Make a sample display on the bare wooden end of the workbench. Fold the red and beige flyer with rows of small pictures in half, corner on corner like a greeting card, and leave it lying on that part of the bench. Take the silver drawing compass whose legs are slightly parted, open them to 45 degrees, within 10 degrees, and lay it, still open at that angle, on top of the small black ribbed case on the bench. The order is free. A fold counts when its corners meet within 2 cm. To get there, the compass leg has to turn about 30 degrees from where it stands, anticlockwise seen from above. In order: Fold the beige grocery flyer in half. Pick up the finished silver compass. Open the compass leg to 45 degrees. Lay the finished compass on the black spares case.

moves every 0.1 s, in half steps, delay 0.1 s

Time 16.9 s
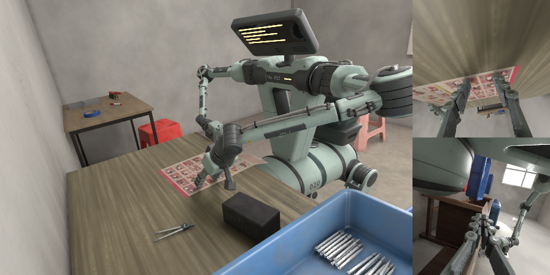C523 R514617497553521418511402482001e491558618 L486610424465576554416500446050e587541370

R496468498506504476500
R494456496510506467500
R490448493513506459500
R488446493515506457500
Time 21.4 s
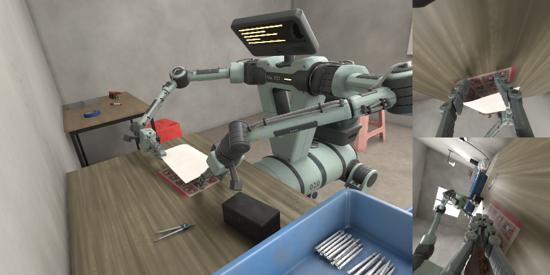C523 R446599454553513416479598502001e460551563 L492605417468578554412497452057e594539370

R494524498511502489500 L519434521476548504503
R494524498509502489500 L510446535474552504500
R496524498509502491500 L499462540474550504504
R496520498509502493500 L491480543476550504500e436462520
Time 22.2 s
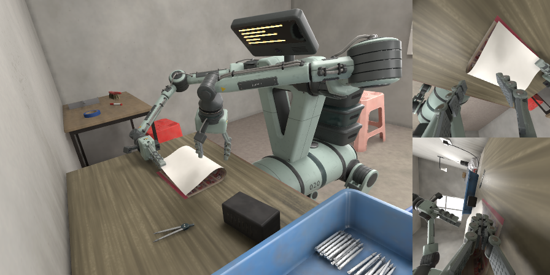C523 R445607453553516417491599513001e460553560 L493591432496594534405486527069e571525378

R500500500500500498500 L482502553475548506503e433470539
L482502551475548506500e435468546
L482502551475550506504e436472548
L485506547475550506500e442478548
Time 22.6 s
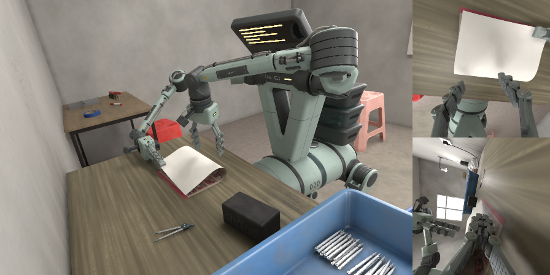C523 R445607453553515417492599513001e460553559 L488591445501599513427492568080e556519388

L487512541477546506500
L492528533484532503500
L496542524492516501500
L501552512
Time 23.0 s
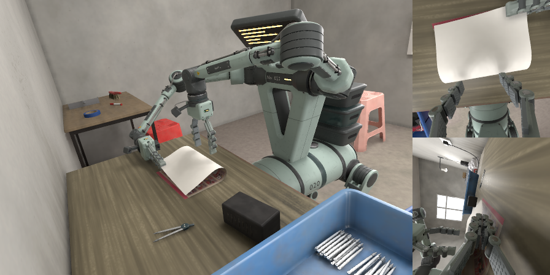C523 R445607453553515417492599513001e460553559 L486596452501600500446500584079e546518396

L504552506
L506544504
L506534502e496506500
L506528502
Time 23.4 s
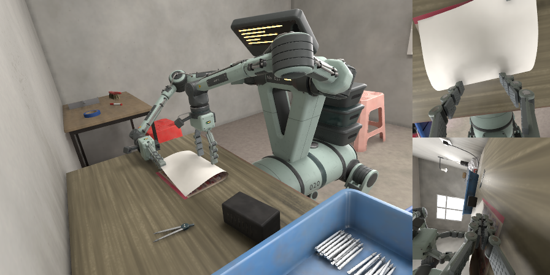C523 R445607453553515417492599513001e460553559 L487606454500600500446500584080e544522395

L506524504
L504520502
L502514500
L502510500
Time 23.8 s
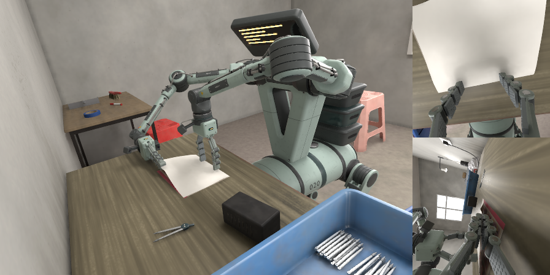C523 R445607453553515417492599513001e460553559 L488611454500600500446500584080e543523395

L500508500
hold
L500504500
hold
hold
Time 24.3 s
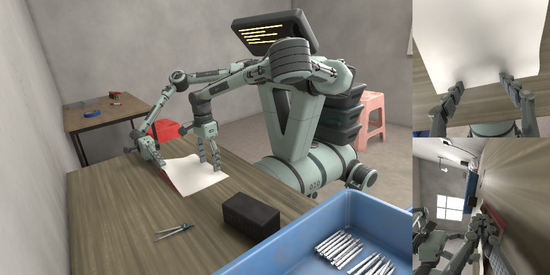C523 R445607453553515417492599513001e460553559 L488612455500600500446500584080e543524395

R498502500500500500515
hold
R500500500
hold
hold
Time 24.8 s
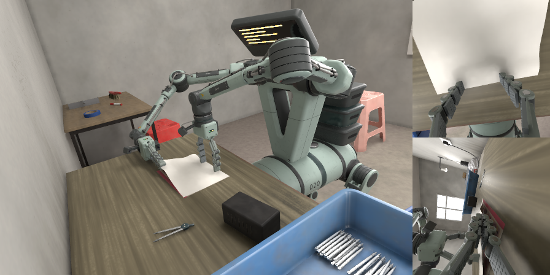C523 R445607453553515417492599513006e460553559 L488612455500600500446500584080e543524395

hold
hold
hold
R495500508
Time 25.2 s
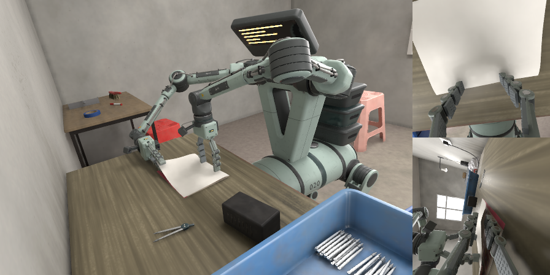C523 R445607453553515417492599513016e460553559 L488612455500600500446500584080e543524395

R486498523
R475496538
R467494548
R468482552 L500494500
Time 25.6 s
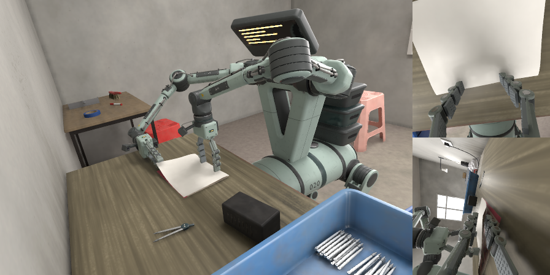C523 R439606462553516417492599513016e460553563 L488612455500600500446500584080e543524395

R479464547 L500476500
R494446534500496504500 L500452496
R509432519499490510500e507452519 L499436490
R517438509497482518503e504456502 L492438467498504506500
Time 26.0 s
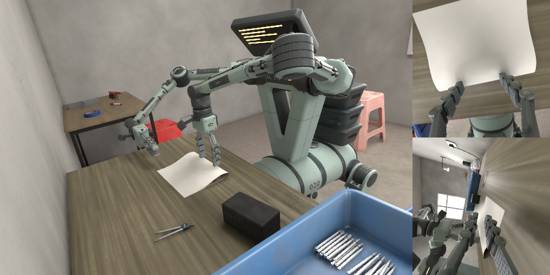C523 R438595469555517418488598513016e461546569 L488603453500600500446500584080e546520395

R520456505496470530500e499478486 L486450437495510512500
R516470505495462536506e496488470 L484462415493514516500
R516474505493460538500 L480470408493514518500
R518472505493462538505 L483474407493512518500e561500464
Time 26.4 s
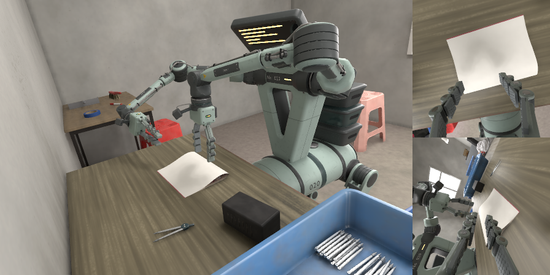C523 R442586470569533436457591500024e461541564 L484593434486599496456498590080e558518387

R518472503493462538500 L483476405493512518500e561502466
R518476501495462538500 L485480405493514518494e558510468
R518478499495462538500 L487486405493514518500
R516478497493462538505 L489490403491514517480
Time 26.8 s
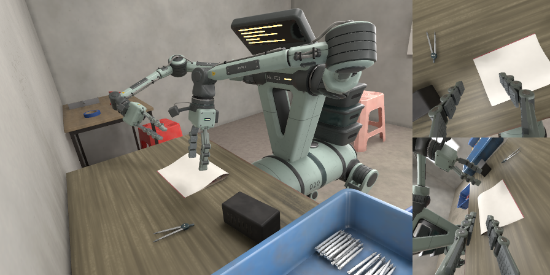C523 R446581471573549453438577484025e461533557 L481589415474596494465497594080e571521379

R517482493493460538500 L491494403491514519500
R515486491495460538500 L493500401491514519471
R515488487495462538500 L495504401493514520500e562530478
R515490483495462538500 L494512407493514518483e553528484
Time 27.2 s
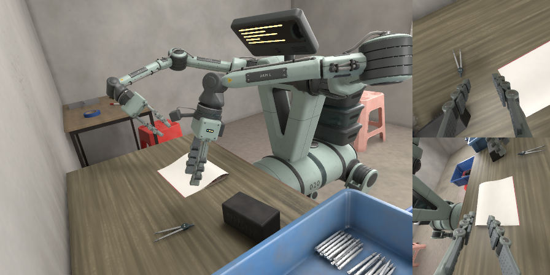C523 R449578469567569472427555460030e463525550 L479589393460591492476498597046e585528373

R514492479493462538500 L490522415493512518500
R514496475493462538500 L483536435495508514500
R512498471493464538500 L478548464
R512500469495464538500 L477550486
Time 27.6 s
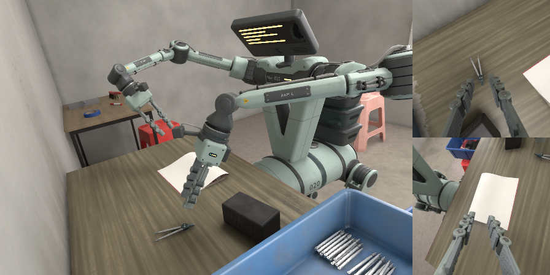C523 R452577463550585486430531436030e467518544 L475596379451587492483499599034e589535371

R512502469495462538500 L478542494498500500500
R512500467493462538500 L486528499
R512500467493462538500e521462479 L494512502
R512500471494466534500e521464481
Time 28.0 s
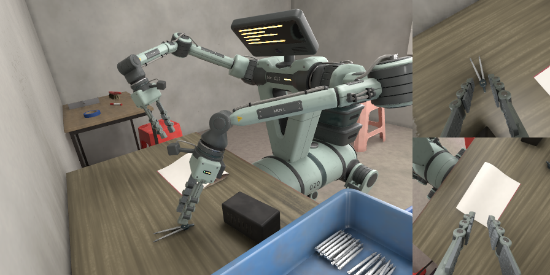C523 R455577456526596494446509416030e471510538 L472603378451587492483500599034e586536371

R510500475496472528500
R505500484497482518500
hold
R500500500
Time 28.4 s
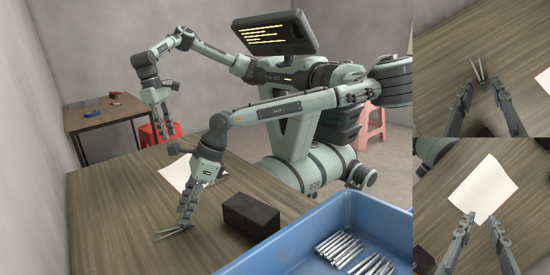C523 R456577452513599494458500409030e474506536 L472603378451587491483500599034e586536371

R500500500500500500500
hold
L500504500
L500512500
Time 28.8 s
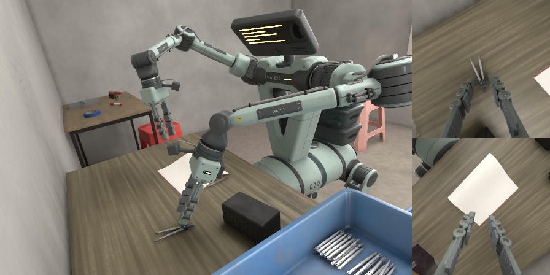C523 R456577452513599495458500409030e474506536 L472603378451587491483500599034e586537371

L502520500
L502524502
L502524502500502500500e498502500
L500518500
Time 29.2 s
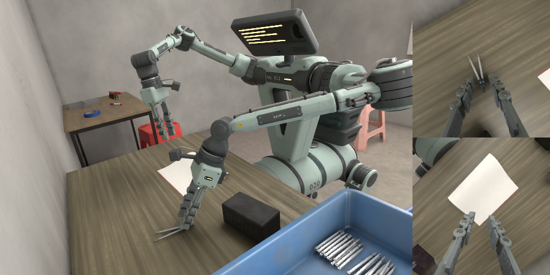C523 R456577452513599494458500409030e474506536 L473608378451587492484500599034e585538371

L498512500
L500510500
L500506500
hold
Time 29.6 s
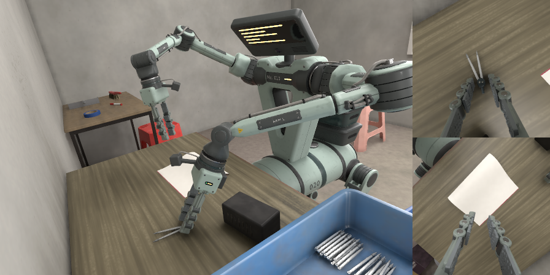C523 R456577452513599494458500409030e474506536 L472610378451587492484500599034e585538371

hold
L500500500500500500466
hold
hold
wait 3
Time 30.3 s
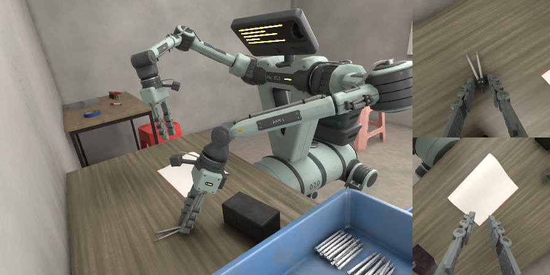C523 R456577452513599494458500409030e474506536 L472610378451587492484500599020e585538371

hold
hold
hold
hold
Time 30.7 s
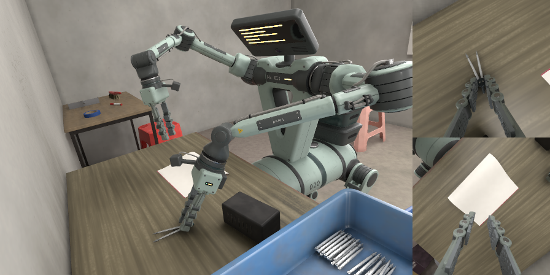C523 R456577452513599494458500409030e474506536 L472610378451587492484500599016e585538371

L500492500
L500480500
L500466500
L500456500
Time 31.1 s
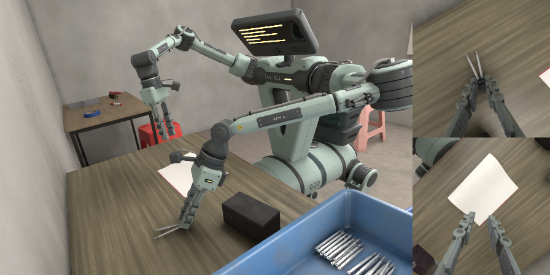C523 R456577452513599494458500409030e474506536 L472606378451587492484500599016e585537371

L502442504
R500500496 L505430510500502500500e510474505
R505502484 L512442527500518500500e520482501
R512506469 L521464544500534500500e526496498
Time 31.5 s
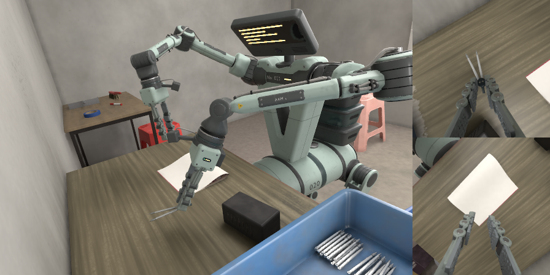C523 R457577451513599494458500409030e474507535 L474593382450587495490500599016e588533372

R519508451 L530484556500542500500e528504496
R522510441 L533494569500548500500e526510496
R522508437 L535496573502550500500e524512496
R522510437 L535496573502550498500e516510497
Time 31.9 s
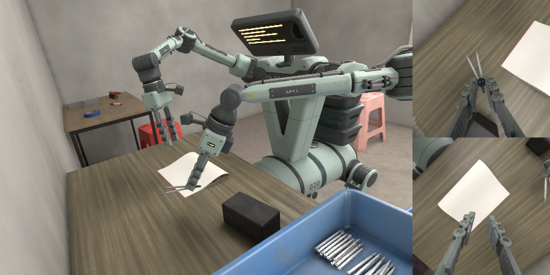C523 R461579439513599495458501409030e476509523 L481590396451586512524501597016e595535371

R524510440 L537498571500550498500e508508499
R522510439 L535498571500550498500e504508498
R520512445 L530498558502542500500e504506498
R517514453 L523498544502532500500
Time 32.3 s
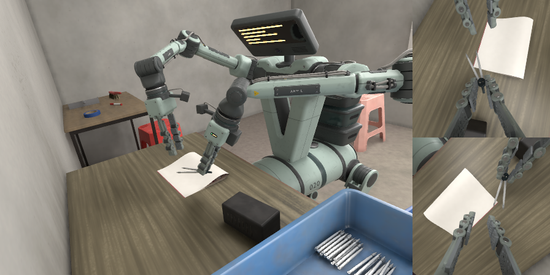C523 R466581425513599495458501409030e480513510 L489589411459587528557501582016e596536370

R512516471 L512500525502518500500
R505518488
L500500502
R500504500
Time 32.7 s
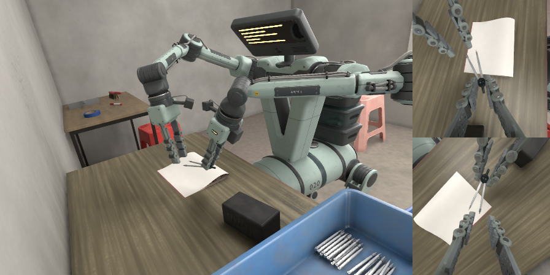C523 R468585421513599495458501409030e481515507 L491589414461586532563500577016e596537370

hold
hold
R500508500
R502518498500498500500
R502526498
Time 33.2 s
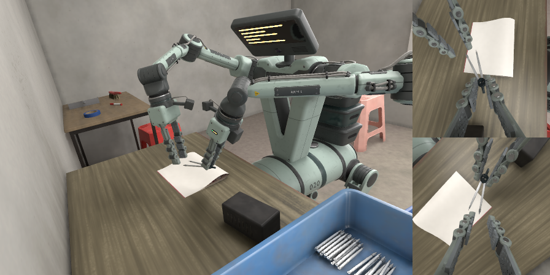C523 R468586421513599495459500409030e480516506 L491589414461586532563500577016e596537370

R502526498500498500500
R505520492500492500500
R509516485500486500500
R512508479500480500500
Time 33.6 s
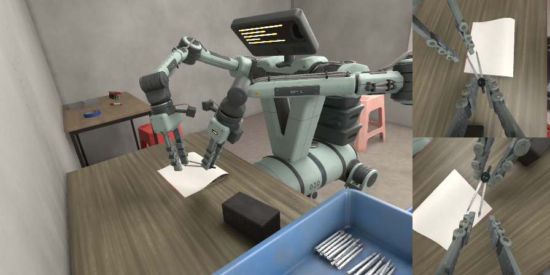C523 R469591420513599495463501407030e480519504 L491589414461586532563500577016e596537370

R510502477498476500500
R508500474498470500500
R508500474500466500500
R508500474500466502500
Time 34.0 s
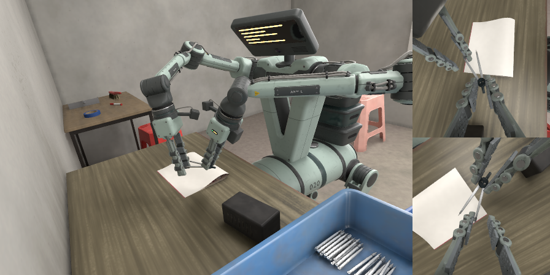C523 R471592415514599498483500401030e484524497 L491589414461586532563500578016e596537370

R506502476500468502500
R503500480500472500500
R503500486500478500500
R503500492500488500500
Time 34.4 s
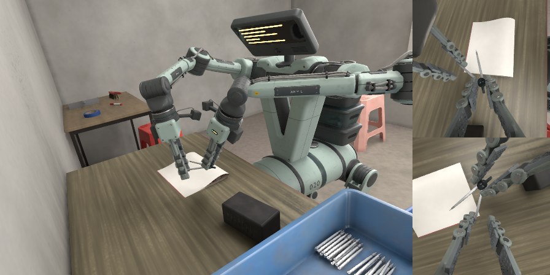C523 R472592410514599501506501400030e488528490 L491589414461586532563500578016e596537370

hold
hold
hold
R496496504
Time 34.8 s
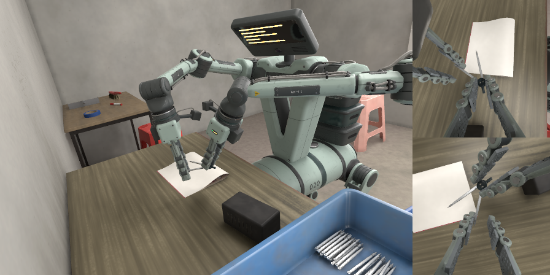C523 R472592409514599502510500400030e489529489 L491589414461586532563500577016e596537370

R489488507
R479468509
R471450514
R473454544
